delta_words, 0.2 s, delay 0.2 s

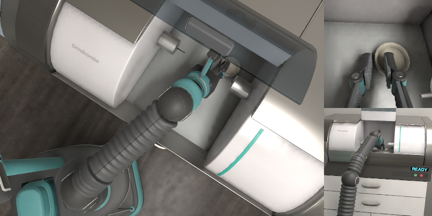R 164 848 237, 56 61 56, 79 -19 -58, 17. Camera 1905, 1 99 14, 100 -1 0

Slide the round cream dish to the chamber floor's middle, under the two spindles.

R left 1 close 17
